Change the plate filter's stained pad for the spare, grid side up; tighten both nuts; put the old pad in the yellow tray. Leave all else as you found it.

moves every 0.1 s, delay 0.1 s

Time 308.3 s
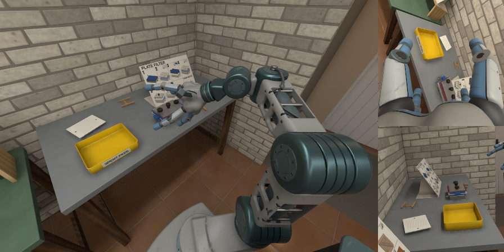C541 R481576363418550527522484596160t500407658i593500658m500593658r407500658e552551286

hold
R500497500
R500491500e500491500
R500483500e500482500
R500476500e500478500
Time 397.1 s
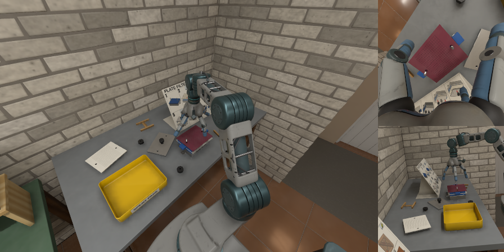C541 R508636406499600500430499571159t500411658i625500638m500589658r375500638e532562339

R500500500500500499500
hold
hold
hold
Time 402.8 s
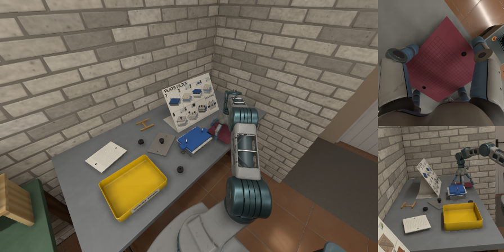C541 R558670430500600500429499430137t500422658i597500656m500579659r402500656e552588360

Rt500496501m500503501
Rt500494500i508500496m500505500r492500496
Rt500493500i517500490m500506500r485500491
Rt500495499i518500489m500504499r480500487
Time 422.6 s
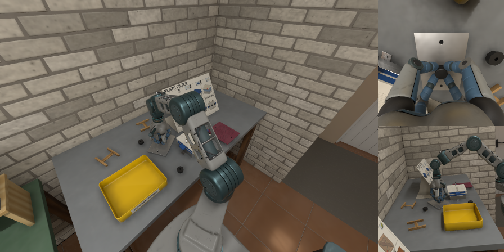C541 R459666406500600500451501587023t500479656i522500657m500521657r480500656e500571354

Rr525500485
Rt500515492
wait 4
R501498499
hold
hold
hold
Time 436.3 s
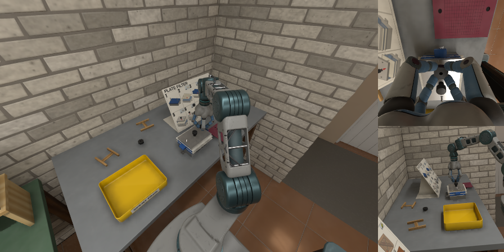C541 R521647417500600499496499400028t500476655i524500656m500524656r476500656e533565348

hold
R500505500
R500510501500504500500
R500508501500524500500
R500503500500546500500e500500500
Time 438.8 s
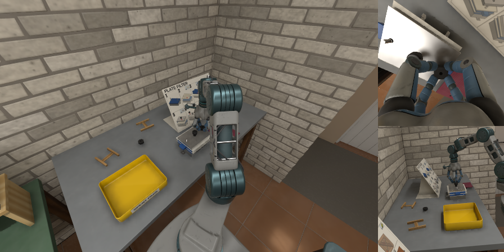C541 R521649418500600500590500543028t500476655i524500656m500523656r477500656e527560350

R501502500500559500500
R501502500500559501500t500516493i471499483m500471483r529499483
R501502500500558501500t500506497i489500495m500490495r511500495
R500502500500554500500t500499500i501500500m500501500r499500500
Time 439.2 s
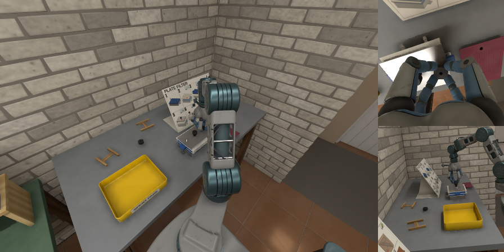C541 R521650418500600500591500459028t500476655i524500656m500523656r476500656e526559350

R500502500500535500500t500497500i503500500m500503500r497500500
Rt500496500i504500500m500504500r496500500
R501501500500502500500i503500500m500503500
R500500500r498500500
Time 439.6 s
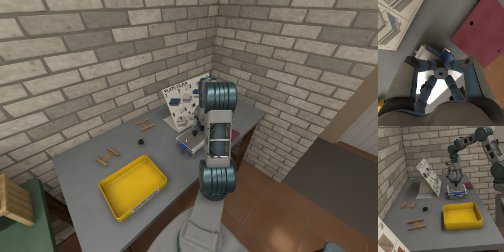C541 R521650418500600500559500419035t500473656i527500656m500526656r473500656e524559350

R499500500500496500500t500499500i503500500m500503500r497500500
R499498500500475500500t500497501i504500501m500504501r496500501
R500497500500452500500i504500501m500504501
R501497500500442500500t500497502i503500501m500503501r497500501e508503499
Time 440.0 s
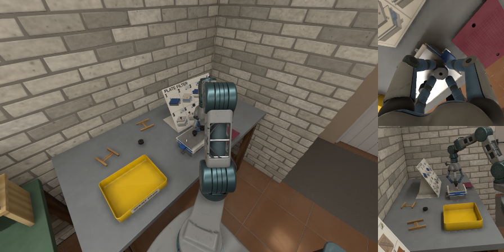C541 R521650418500600500570500429040t500470656i530500656m500530656r470500656e524559350

R500499500500440500500t500498501
R500500500500440500500
R500500500500440500500t500499500i501500500m500501500
R500500500500440500500
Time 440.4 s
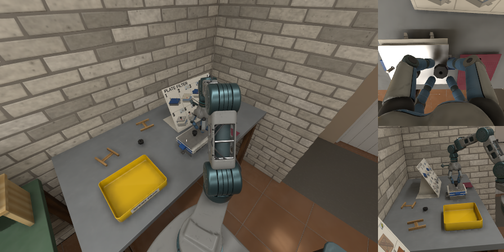C541 R521649418500600500600500509046t500467657i532500657m500532657r467500657e526560350

R500500500500440500500e507503500
R500500500500440500500
R501500500500440500500
R500499500500440500500
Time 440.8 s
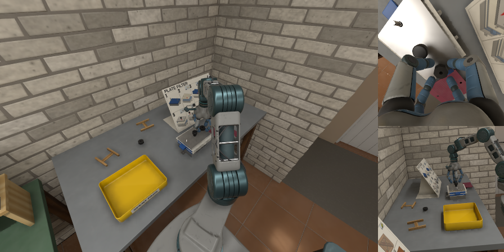C541 R521649418500600500555500583047t500467657i533500657m500533657r467500657e529561350

R499499500500440500500
R500500500500440500500
R500500500500439500500e505505499
R500500500500440500500
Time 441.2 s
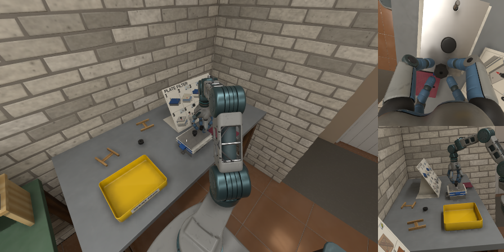C541 R521649418500600500469500595047t500467657i533500657m500533657r467500657e530562350

R500500500500440500500
R499500500500440499500
R499500500500440499500
R500499500500440500500
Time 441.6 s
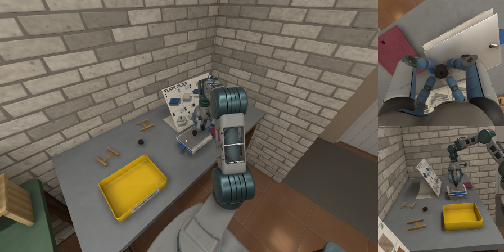C541 R521649418500600500406500535047t500467657i533500657m500533657r467500657e531563349

R500500500500440500500
R501500500500440500500e505504498
R500500500500440500500
R500501499500440500500
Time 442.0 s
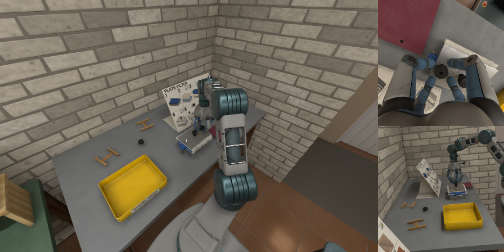C541 R521649418500600500414500449047t500467657i533500657m500533657r467500657e533564349

R499502500500442500500t500506500i495500500m500495500r506500500
R500502500500454500500t500512500i488500500m500489500r511500500
R501501500500468500500m500489500
R500500500501483500500t500507497i489500496m500489496r511500496
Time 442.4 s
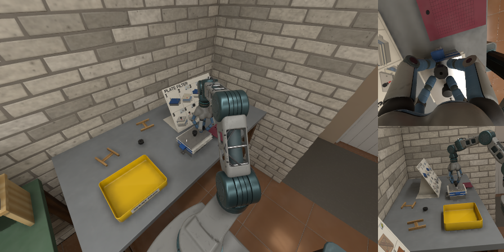C541 R521649418500600499478499402039t500472658i529500657m500529657r471500657e533565349

Rt500514492i478500488m500477488r524500487
R500500499500499500500t500520488i470500481m500468480r533500480
Rt500516492i475500486m500474486r527500485
Rm500474485r527500484
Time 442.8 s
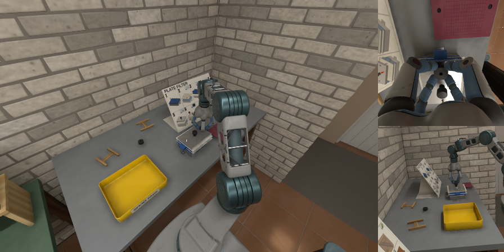C541 R521650418500600500494500400029t500476656i524500656m500524657r476500657e533565349

Rt500516492i475500486r528500484
Rt500517491i473500484m500472484r530500483
R500498500500513500500t500516492i475500486m500473485r528500484
R500498500500536500500e501501499
R500499500500552500500t500517491i473500484m500472483r530500482
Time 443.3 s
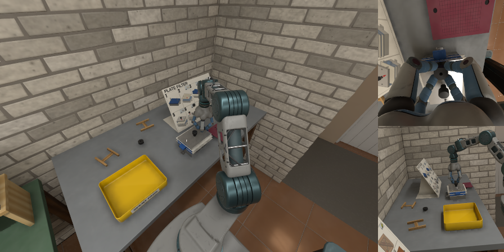C541 R521650418500600499479499402029t500477656i523500656m500524656r476500657e533565349

R500499500500557500500t500520489i469500481m500468480r533500479
R500499500500558500500t500522488i466500478m500464477r537500476
R500498500500558500500t500523487i464500476m500463475r538500474
R500498500500558500500
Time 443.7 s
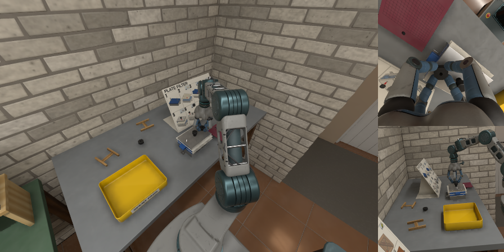C541 R521650418500600500413500450028t500477656i523500656m500524656r476500657e533565349

R500499500500558499500e499500499
R500498500500558499500
R500498500500557500500
R500499501500558500500
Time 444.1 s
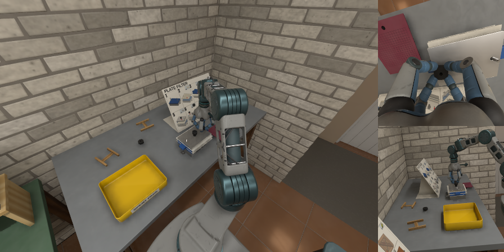C541 R521650417500600500406500533028t500477656i523500656m500524656r476500657e532564349

R500498501500558500500
R501498501500558500500
R501499501500558500500
R501498500500558500500
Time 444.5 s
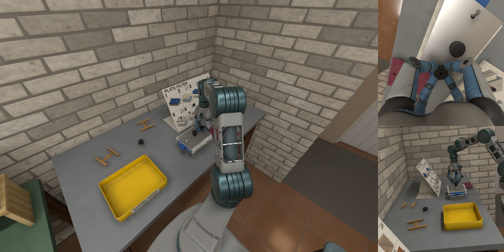C541 R521650418500600499464500593028t500477656i523500656m500524656r476500656e531562350

R501498500500558500500e499498499
R501499500500558500500
R501499500500557500500
R501498500500557500500
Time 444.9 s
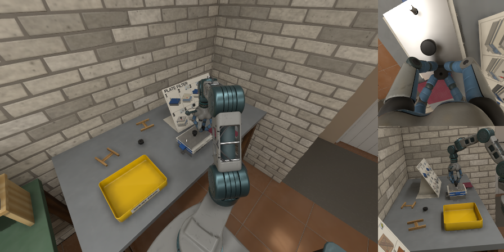C541 R521650418500600500547500588028t500477656i523500656m500524656r476500656e529561350

R501498500500558500500
R501499500500558500500e497499500
R501499500500558500500
R501498500500558500500
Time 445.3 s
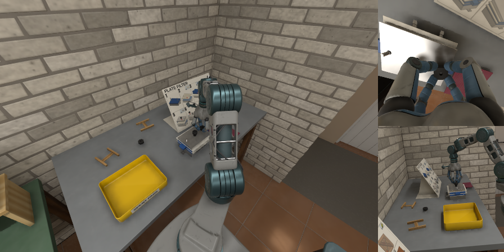C541 R521650418500600500597500523028t500477656i523500656m500524656r476500656e527560350

R501499500500558500500
R501499500500558500500t500512495i480500490m500480490r521500490e497498500
R501498499500558500500t500499500i501500500m500499500r501500500
R501499499500545500500t500498500i502500500m500502500r498500500
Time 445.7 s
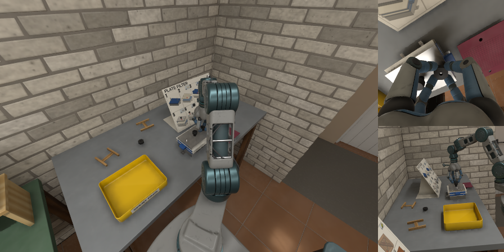C541 R521650418500600500580500440029t500476656i523500656m500524656r475500657e525559350

R500499499500522500500t500496500i504500500m500504500r496500500
Rt500494500i507500500m500507500r494500499
Rt500493500i508500500m500507500r493500499
Rt500495501i506500501r495500501
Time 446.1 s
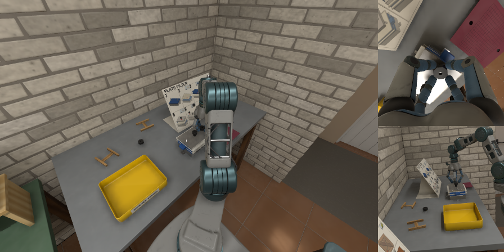C541 R521650418500600500559500419040t500471656i529500657m500529657r471500657e524559350

Rm500503501r497500501
hold
R500500501
hold
hold
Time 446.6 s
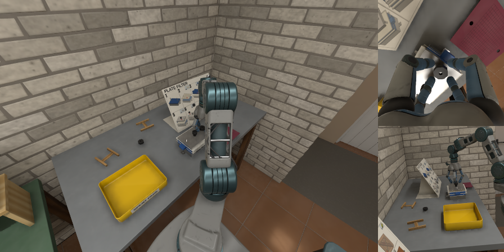C541 R521650418500600500559500419048t500467657i534500658m500534658r466500658e524559350

hold
R500499500500475500500
R500498500500450500500
R500498500500441500500
R500499499500440500500e507502499
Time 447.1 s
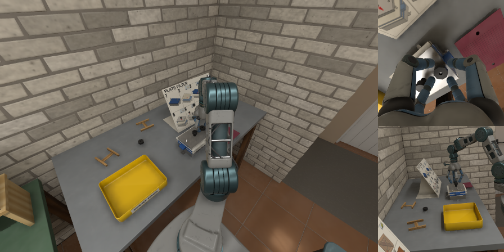C541 R521649418500600500584500445048t500467657i534500658m500534658r466500658e525559350

R499500500500440500500
R500500500500440500500
R500500500500440500500
R500500500500440500500e507503499
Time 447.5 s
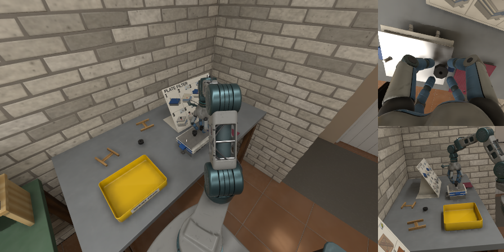C541 R521649418500600500595500531048t500467657i534500658m500534658r466500658e527560350

R500500500500440500500
R500500500500440500500
R499500500500440500500
R500500500500440500500
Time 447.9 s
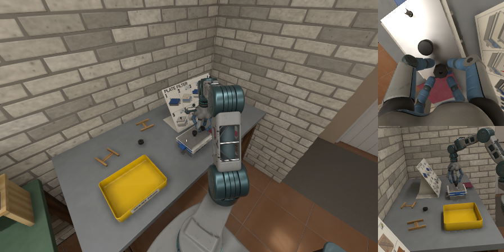C541 R521649418500600500535500594048t500467657i534500658m500534658r466500658e529561350

R500500500500440500500
R500500500500440500500e505505499
R500500500500440500500
R501499500500440500500
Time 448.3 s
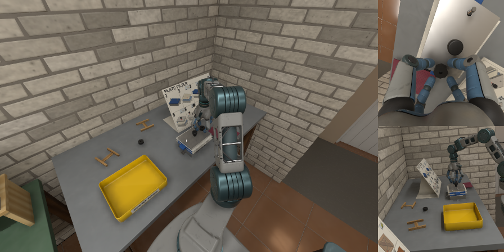C541 R521649418500600500449500586048t500467657i534500658m500534658r466500658e531562350

R500500500500440500500
R499500500500440499500
R500500499500440499500
R500500499500440500500e504504499
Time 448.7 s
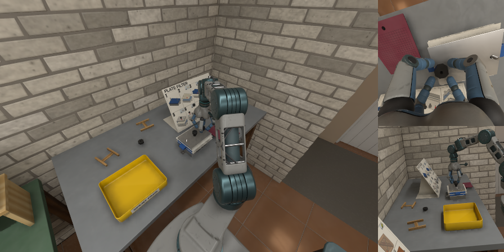C541 R521649418500600500401500514048t500467657i534500658m500534658r466500658e532563350

R500500500500440500500
R500500500500440500500
R499501500500440500500
R500502500500442500500t500506500i494500500m500493500r506500500
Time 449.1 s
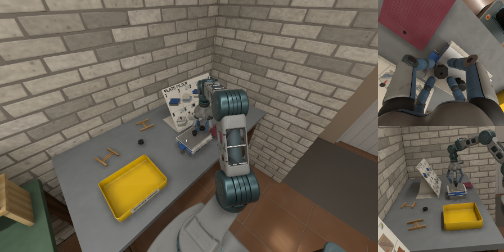C541 R521649418500600499428500431048t500467657i534500658m500534658r466500658e533565349

R501502500501453500500t500504500i496500499m500495499r504500499
R500501500501468500500t500511496i482500493m500482493r518500493
R500500500500483500500t500505500i495500500m500494500r505500500
Rm500500501
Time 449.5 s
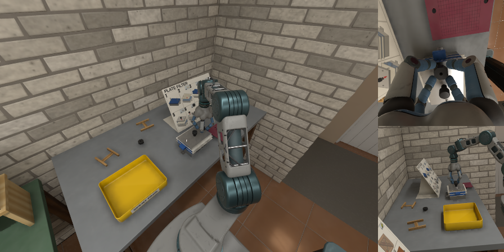C541 R521650418500600500488500401036t500472657i528500656m500527656r472500656e533565349

Rt500503499i494500498m500492497r507500498
Rt500514492i477500487m500475486r524500487
R500501500500504500500t500517490i472500483m500470482r529500483
R500500500500524500500t500515492i475500486m500473485r526500485e502502499
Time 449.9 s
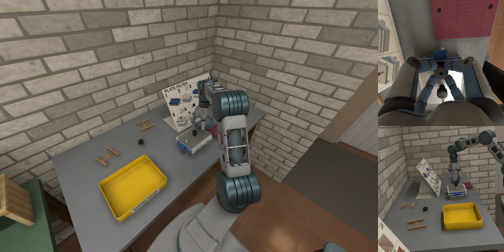C541 R521650418500600500494500400030t500476656i524500656m500525656r475500656e533565349

R500499500500546500500i475500486m500473485r526500485
R500499500500556500500t500516492i472500484m500471483r528500483
R500499500500558500500t500519490i469500481m500467480r532500480
R500499500500558500500t500521488i466500477m500464476r535500476
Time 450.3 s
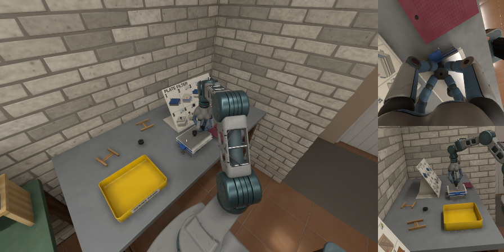C541 R521650418500600500442500419029t500477655i524500656m500524656r476500656e533566349

R500499500500558500500i465500477
R500499500500557500500e499499500
R500499501500557500500
R500499501500558500500
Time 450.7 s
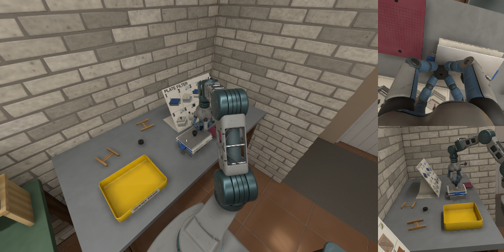C541 R521650418500600500400500491028t500477655i524500655m500524656r476500656e532564349

R500499501500558500500
R500499501500558500500
R500499501500558500500e498499501
R500499501500558500500
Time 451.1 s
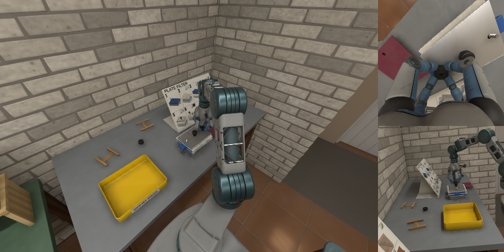C541 R521650418500600500428500570028t500477655i524500655m500524656r476500656e531563350

R500499501500558500500
R500499501500558500500
R500499501500557500500
R500499501500557500500e498499501
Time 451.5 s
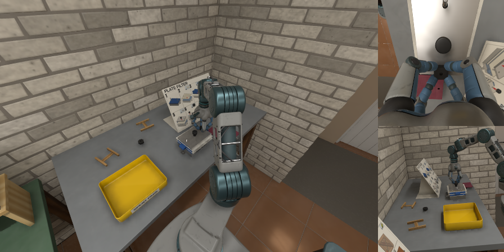C541 R521650418500600500506500600028t500477655i523500655m500524656r476500656e530562350

R500499501500558500500
R500499501500558500500
R500499501500558500500i465501476m500464476r535501476
R501499501500558500500
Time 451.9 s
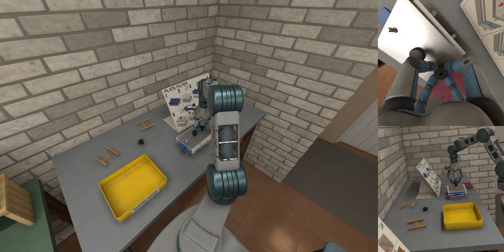C541 R521650418500600500579500561028t500477655i523500655m500524656r476500656e528561350

R501499501500558500500t500520489i465501476r535501476e498499500
R501499500500558500500i465501477r535501476
R501499500500557500500t500516492i473501484m500472483r528501483
R500499500500558500500t500506498i490500496m500490496r510500496
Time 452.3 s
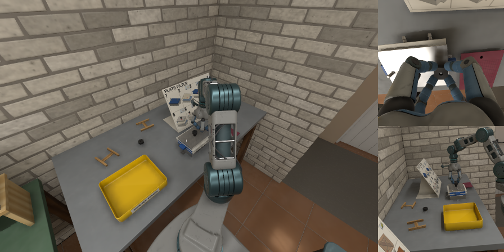C541 R521650418500600500598500479028t500477655i523500655m500524656r476500656e526560350

R500499500500554500500t500499500i501500500m500501500r499500500
R500499500500534500500t500497500i503500500m500503500r497500500
Rt500496500i504500500m500504500r496500500
hold
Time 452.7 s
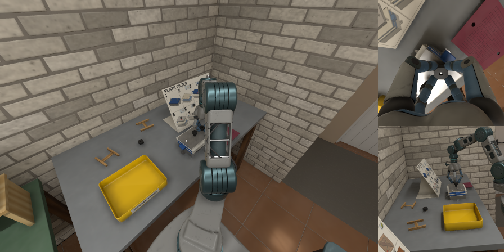C541 R521650418500600500560500420033t500474656i526500656m500527656r474500656e524559351

R500500500
R500500500500496500500t500498500i503500500m500503500r498500500
R500499500500475500500t500497501i504500501m500503501r497500501e505501499
R500497500500453500500t500496501i504500501m500503501r496500501
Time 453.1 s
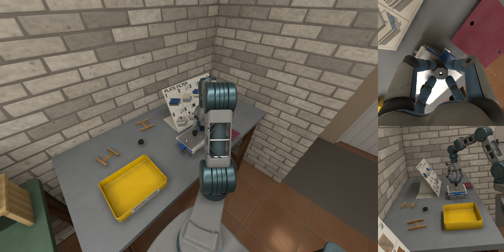C541 R521650418500600500561500421039t500471656i529500656m500529656r471500656e524559351

R500498499500442500500i503500501m500503501
R499500500500440500500t500498501i502500501
R500500500500440500500
R501500500500440500500t500499501e508503499
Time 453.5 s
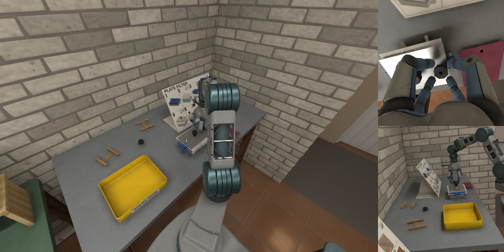C541 R521649418500600500599500486046t500468657i532500657m500533657r467500657e526560350

R500500500500440500500i501500500
R500500500500440500500
R499500500500439500500
R500499500500440500500
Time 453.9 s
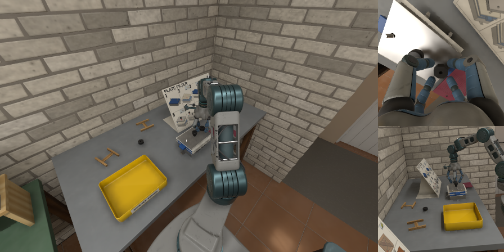C541 R521650418500600500572500569047t500467658i533500657m500533657r467500657e528561350

R501499500500440500500
R500500500500440500500e506505499
R500500500500440500500
R500500499500440500500
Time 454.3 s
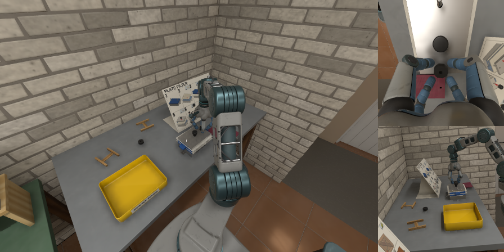C541 R521649418500600500491500600047t500467658i534500657m500533657r467500657e530562350

R499500500500440500500
R499500500500440500500
R500500500500440500500
R500500500500440499500
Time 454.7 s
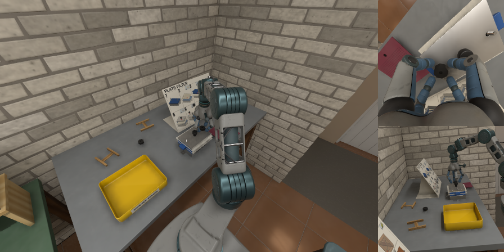C541 R521649418500600500417500555047t500467658i534500657m500533657r467500657e531563349

R500500500500440499500e504506499
R500500500500440500500
R501500500500440500500
R499500500500440500500
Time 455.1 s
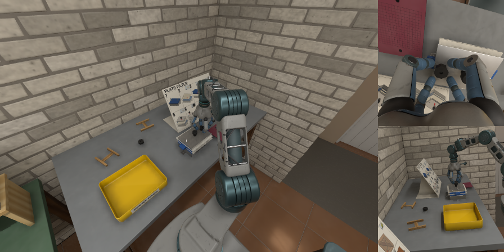C541 R521649418500600500405500469047t500467658i534500657m500533657r467500657e533565350

R499502500500440500500
R501502500500442500500t500506500i495500500m500495500r505500500
R500502500500453500500t500512500i489500500m500489500r511500500
R499501500501468500500i489500500m500489500
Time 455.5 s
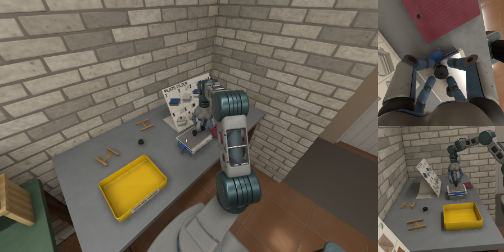C541 R521650418500600499464499407046t500468658i533500657m500533657r468500657e533566350

R500500500501483500500t500507497i490500496m500490496r510500496
Rt500515492i477500488m500476488r522500488
Rt500522487i468500481m500468480r531500481
Rt500518491i474500486m500473485r526500486
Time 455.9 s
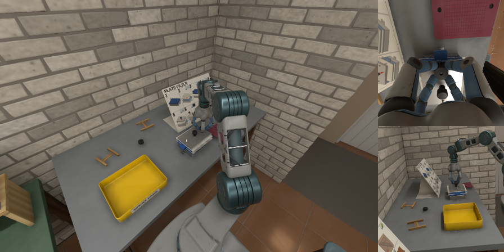C541 R521650418500600500494500400030t500476657i525500657m500525657r476500656e533566349

Ri473500486m500472485r526500486
Ri473500485
R501497500m500472484
hold
Rt500519490i472500484m500470483r528500484
Rt500521488i468500480m500467479r532500480
Rt500524486i464500477m500463476r535500477
Rt500525485i463500475m500462474r537500475
R501497500500513500500t500525486
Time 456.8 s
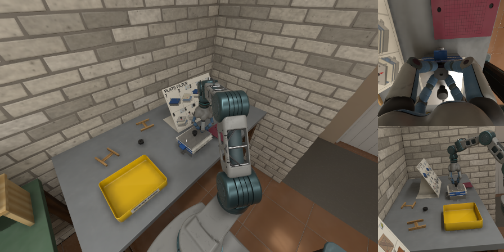C541 R521650418500600500493500400028t500477656i524500656m500524656r477500656e533566349

R501497500500536500500e501500500
R501497500500552500500
R501497500501557500500
R501497500500558500500
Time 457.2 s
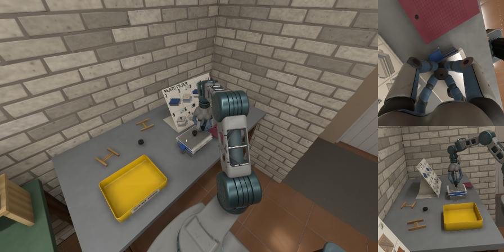C541 R521651418500600499442500418028t500477656i524500656m500524656r477500656e533566350

R501497500500559500500
R500497500500558500500e499499499
R500497500500558500500
R500497500500558500500
